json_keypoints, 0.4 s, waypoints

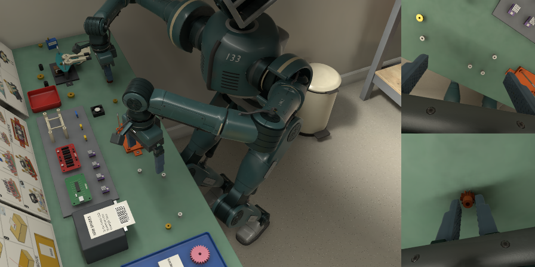R 313 -374 850, -6 3 -100, -30 -95 -1, 22. L 508 134 991, 0 0 -100, 0 -100 0, 110. Base. Camera 899 772 1839, -47 -51 -72, -75 66 2
{"right": {"points": [320.7, -377.9, 969.7, 319.4, -354.5, 850.2, 306.9, -394.3, 849.8]}, "left": {"points": [507.6, 134.0, 1110.6, 507.7, 69.0, 990.6, 507.6, 199.0, 990.6]}, "base": [0.0, 0.0, 0.000]}

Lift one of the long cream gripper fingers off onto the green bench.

{"right": {"points": [332.0, -417.4, 1022.8, 331.4, -396.3, 903.1, 319.9, -433.3, 902.9]}, "left": {"points": [507.5, 134.0, 1110.7, 507.7, 69.0, 990.7, 507.6, 199.0, 990.7]}}
